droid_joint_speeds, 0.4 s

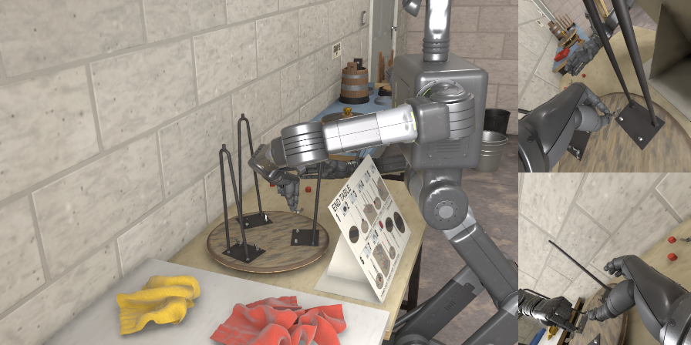R joints -38 8 24 107 138 -39 -31, 293 -307 155, 64 77 4, 77 -64 5, 87, tips 15 -4 124, 21 98 125, 4 98 125, -13 98 121, -28 99 105. L joints 83 6 -113 76 132 -46 -69, 361 -103 122, -11 -1 -99, 44 90 -6, 0, tips 15 -41 125, 16 -55 126, 6 -44 68, -10 -41 60, -21 -41 55. Torso joints 331. Base. Camera 381 1360 818, 5 -93 -37, -100 -4 -4

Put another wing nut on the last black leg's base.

[0.00, 0.00, 0.00, -0.01, 0.00, 0.00, -0.01, 0.09, 0.000, 0.000, 0.000, 0.000, 0.000, 0.000, 0.000, 0.000, 0.000, 0.000, 0.000, 0.000, 0.000, 0.000, 0.000, -0.28, -0.18, -0.02, -0.38, -0.03, 0.00, -0.19, 1.00, 0.000, 0.000, 0.000, 0.000, 0.000, 0.000, 0.000, 0.000, 0.000, 0.000, 0.000, 0.000, 0.000, 0.000, 0.000, 0.003, 0.000, 0.000, 0.000]
